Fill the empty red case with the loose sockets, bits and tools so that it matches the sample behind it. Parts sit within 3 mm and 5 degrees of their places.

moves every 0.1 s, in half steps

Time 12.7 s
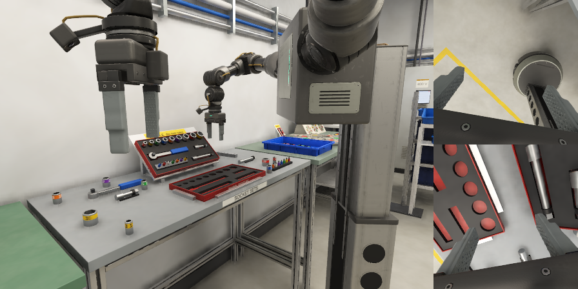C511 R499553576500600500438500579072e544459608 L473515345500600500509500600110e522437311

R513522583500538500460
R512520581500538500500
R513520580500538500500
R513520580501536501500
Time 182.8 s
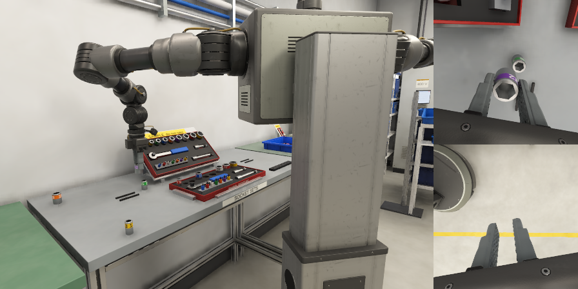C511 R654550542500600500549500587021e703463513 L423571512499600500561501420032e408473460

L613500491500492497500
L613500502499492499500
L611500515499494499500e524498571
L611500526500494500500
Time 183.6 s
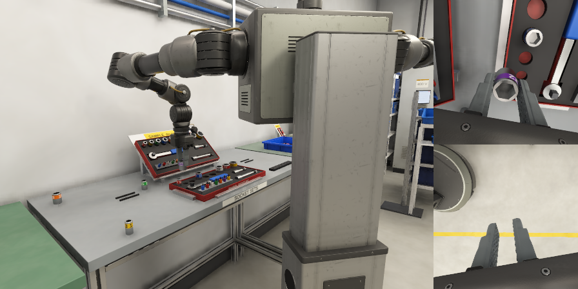C511 R654550542500600500549500587021e703463513 L467571523500600500568500427032e421476489

L594498562500492500500e571500590
Re500498500 L594500562500494500500e579500588
L592498564500494500500
L591502562501494499500
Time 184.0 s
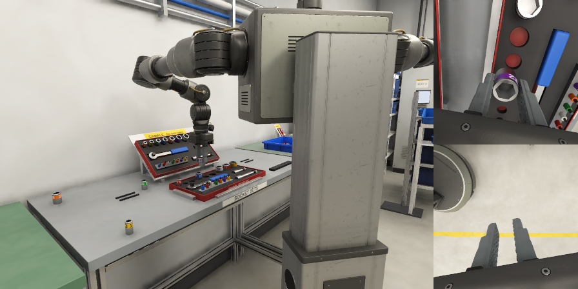C511 R654550542500600500549500587021e703462513 L486571537500600499572500430032e437476507

L571526548
L552542533501498501500
L525546517
L508538506
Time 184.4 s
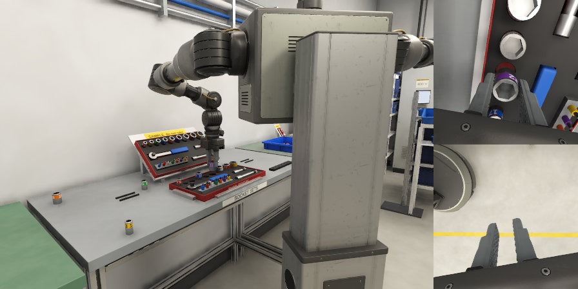C511 R654550542500600500549500587021e703462513 L496579543499600500573500431032e449482516

L499524499501500499500
L499512499
L499504499
L500502500
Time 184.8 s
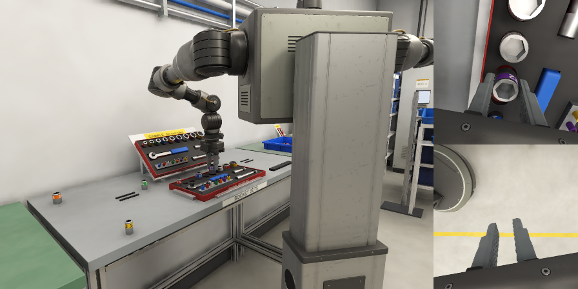C511 R654550542500600500549500587021e703462513 L495582543500600500573500431032e449485515

hold
hold
hold
L499500499
L499504499500498500500
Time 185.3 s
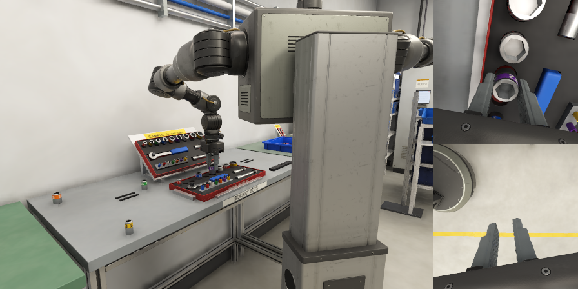C511 R654550542500600500549500587021e703462513 L495583543500600500573500432032e449485515

L501510499
L500514500
L500514500
L500514500500500500510
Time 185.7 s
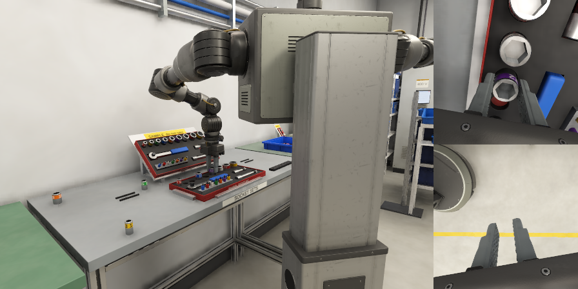C511 R654550542500600500549500587021e703462513 L495585543500600500573500432032e450487515

L501510499500500500508
hold
hold
L500496500
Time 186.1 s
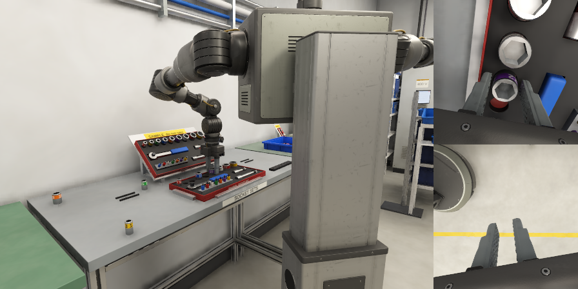C511 R654550542500600500549500587021e703462513 L495586543500600500573500432040e450488515

L500482500e496480501
L496466499
L483444491500502500500
L464432480500502500507
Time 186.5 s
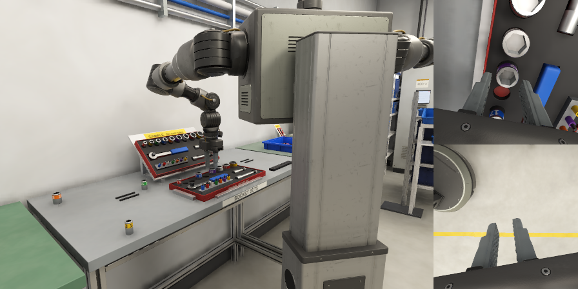C511 R654550542500600500549500587021e703462513 L493578542500600500573500432040e448483515

L437450464500504500500
L413480450500506500500
L401498443499508499500
L401500443497508500500e424488424
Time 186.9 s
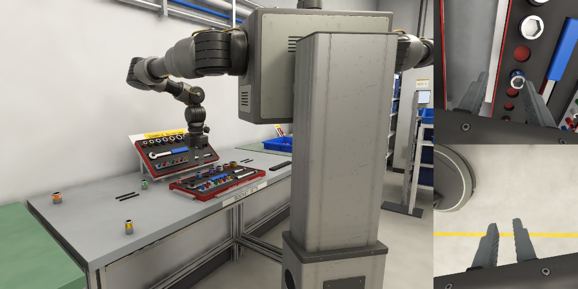C511 R654550542500600500549500587021e703462513 L476573532500600500570500428047e433478503

L401500443499506501500e431484422
L405500445500506500500
L403500443500506500500
L402498445500506500500
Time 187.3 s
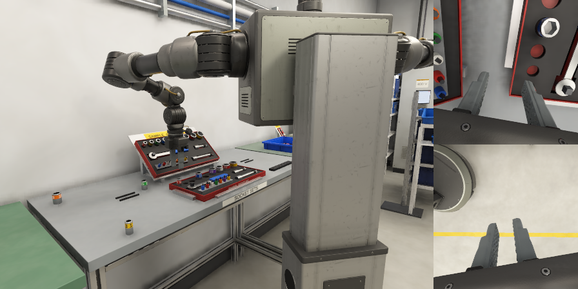C511 R654550542500600500549500587021e703463513 L456573520500600500567500425047e418476485

L399500445500506500500
L401500446500506500500e458488405
L400500449499506501500
L402500450499508501500
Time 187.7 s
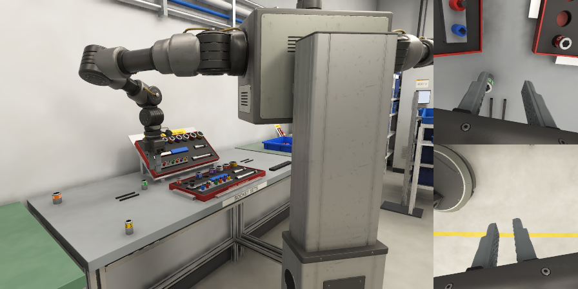C511 R654550542500600500549500587021e703462513 L435573509500600500563500422047e409474466

L399502450499508501500
L399500453501506501500
L398500454501506501500
L395500457500506500500
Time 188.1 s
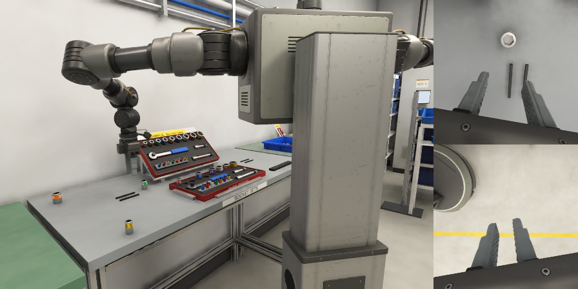C511 R654550542500600500549500587021e703462513 L414573499500600500559500419047e405474449

L395500460500506500500
L395500460499506501500
L396500461499506501500
L396498461501506501500
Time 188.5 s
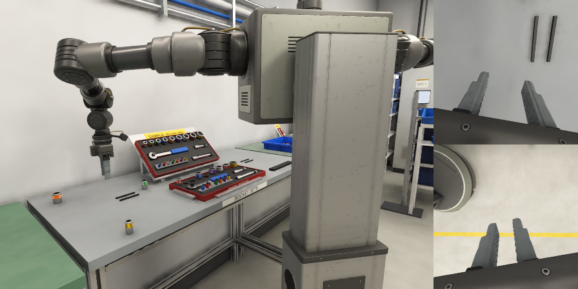C511 R654550542500600500549500587021e703462513 L392573491501600500555499417047e405475440

L393498461501508501500
L393500461500508503500
L396500461499506501500e501498521
L396502461499506501500
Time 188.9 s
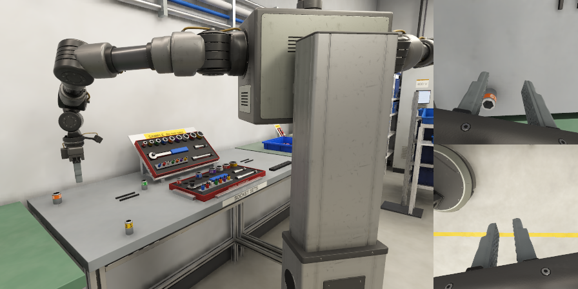C511 R654550542500600500549500587021e703462513 L370573483501600500551500414047e405475441

L400508466501506501500
L411520469501506501500
L442530481
L473534492499502501500
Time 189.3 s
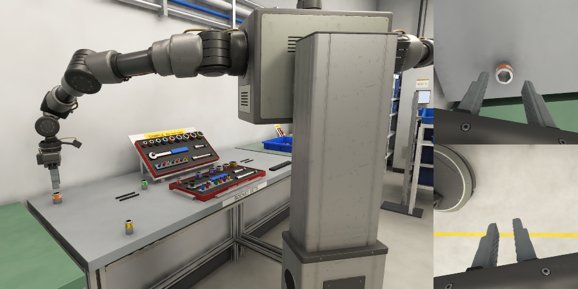C511 R654550542500600500549500587021e703462513 L355578478501600501548500412047e406480452

L493524498
hold
hold
hold
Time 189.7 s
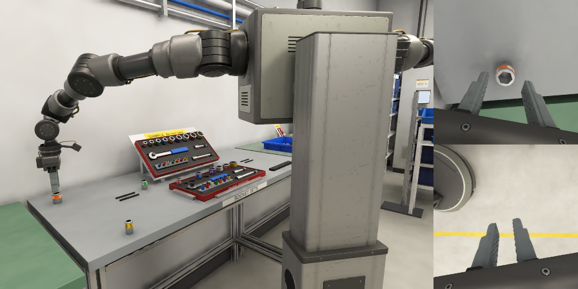C511 R654550542500600500549500587021e703462513 L354580478500600500548500412047e407482454

hold
L500518500
L500534500
L501542499
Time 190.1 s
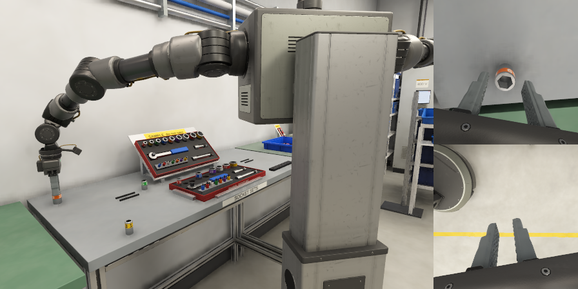C511 R654550542500600500549500587021e703462513 L354584477500600500548500412047e407485455

L500538500500498500500
L500524500
hold
hold
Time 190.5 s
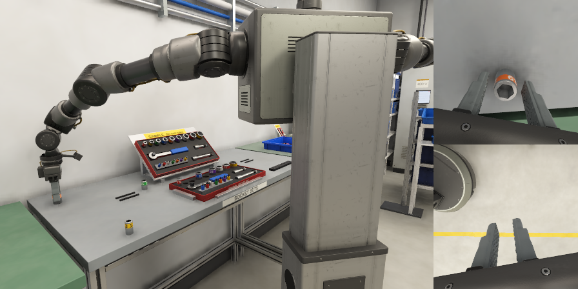C511 R654550542500600500549500587021e703462513 L354588478500600500549500413047e409489457

L500498500501500501470
hold
L500500500500500500500
hold
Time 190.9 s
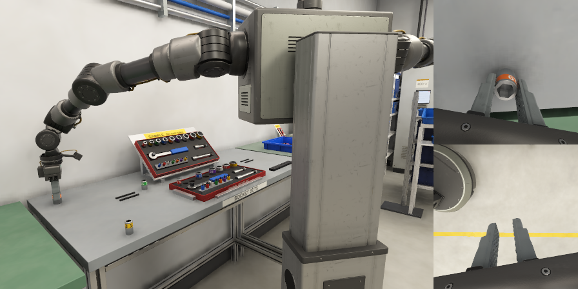C511 R654550542500600500549500587021e703462513 L354588478500600500549500413028e408489457

hold
hold
L500484500
L501466501
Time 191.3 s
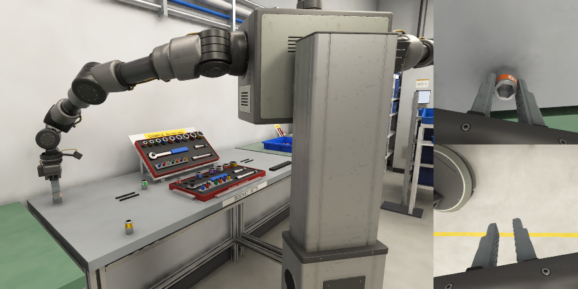C511 R654550542500600500549500587021e703462513 L354586478500600500549500413028e408488457

L508436503
L523418506500498500500
L552428519500496500500
L581454533499494499500
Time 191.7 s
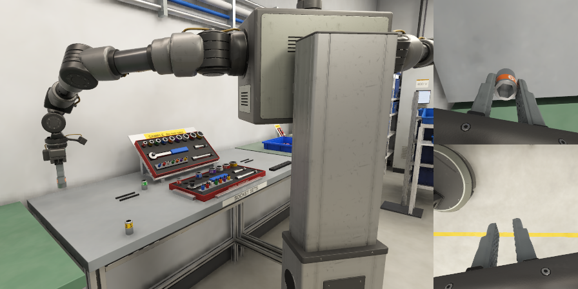C511 R654550542500600500549500587021e703462513 L361573481499600500550501414028e405477447

L597480540499494499500
L601494544500494500500
L604500547501494499500
L605498546500492497500
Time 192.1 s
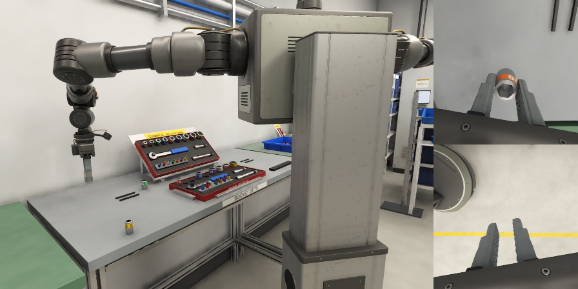C511 R654550542500600500549500587021e703462513 L382571490499600500554501416028e405475440

L604498544500492497500
L604500544500494500500
L604500541500494500500
L604500544500492497500
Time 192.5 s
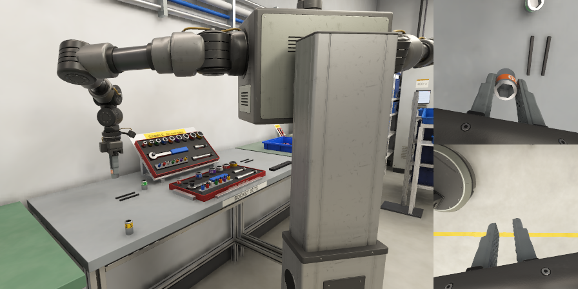C511 R654550542500600500549500587021e703462513 L404571498499600500559501419028e405475443

L603500543500492497500e503494552
L604500544499494499500e509494561
L601498544500494500500
L603498543500494500500
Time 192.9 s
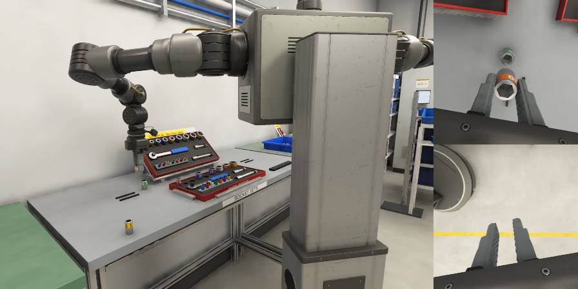C511 R654550542500600500549500587021e703463513 L425571508499600500563500422028e407474455

L604498544501492499500
L603500543500492497500
L603500543499494499500
L603500543500494500500
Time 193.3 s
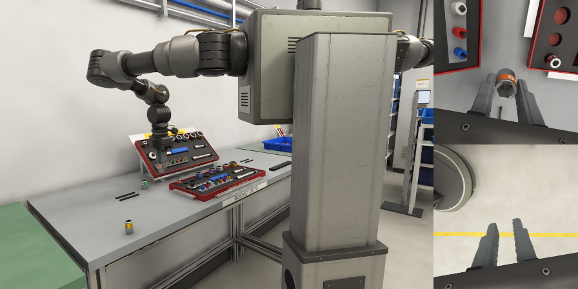C511 R654550542500600500549500587021e703463513 L446571517500600500566500425028e412476472

L604498544500494500500e545502593
L604498544500492500500
L604498544500492500500
L601500541501494499500
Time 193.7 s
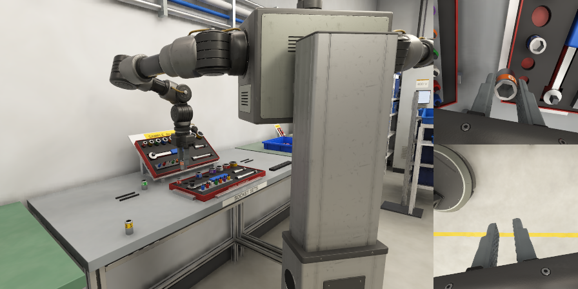C511 R654550542500600500549500587021e703462513 L467571526499600500570500429028e422477491

L603500543501494499500e571506585
L595504541500494500500e574488582
L577522534500494500500e568498568
L555542522e549522542
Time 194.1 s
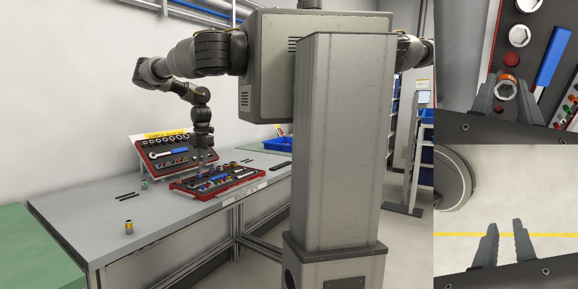C511 R654550542500600500549500587021e703462513 L485575533499600500573500432028e437478507

L530546510e528530520
L508538503
L499524499
L499512499
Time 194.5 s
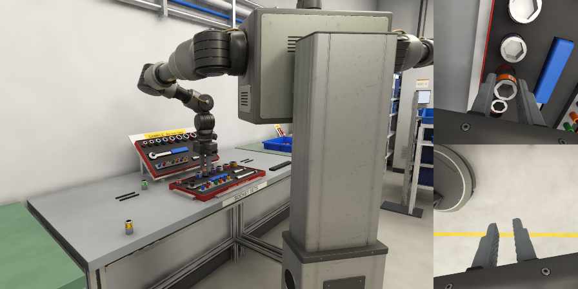C511 R654550542500600500549500587021e703462513 L488582534500600500573500432028e441483510

L500504500
L500502500
hold
hold
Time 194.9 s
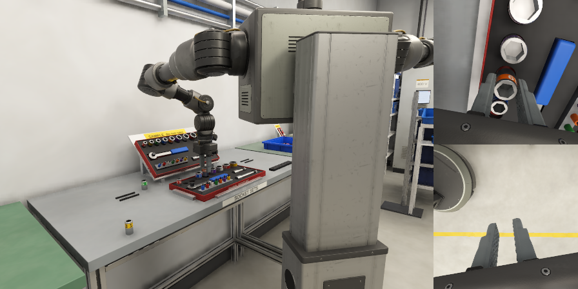C511 R654550542500600500549500587021e703462513 L488582534500600500573500432028e441484510

hold
hold
L501502499
L503504500500498500500
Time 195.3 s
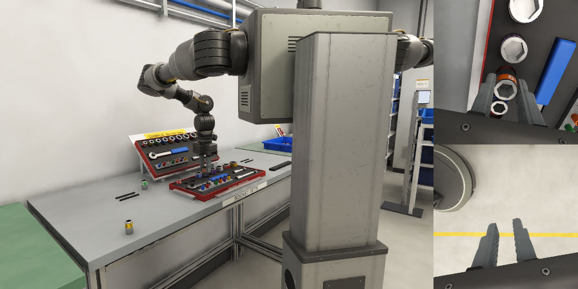C511 R654550542500600500549500587021e703462513 L488583534500600500573500432028e441484510

L500510500
L500514500
L499516499
L500514500500500500510
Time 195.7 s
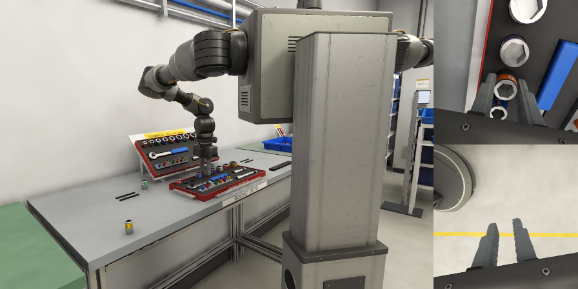C511 R654550542500600500549500587021e703462513 L488586534500600500574500433028e441486510

L500508500500500500509
hold
hold
L500498500
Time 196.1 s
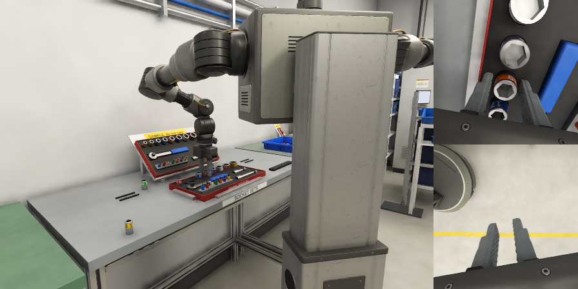C511 R654550542500600500549500587021e703462513 L488586534500600500574500433037e442486510

L499486499
L497468497
L487446493500502500500
L473432484500504500505
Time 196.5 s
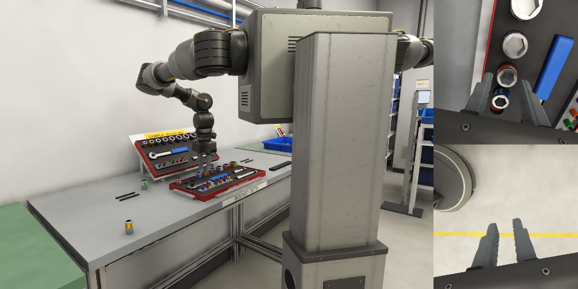C511 R654550542500600500549500587021e703462513 L486578533500600500573500432037e439483509

L448450467500506500500
L424476451500508500500e436474439
L410494445499508499500
L405498447499510499500
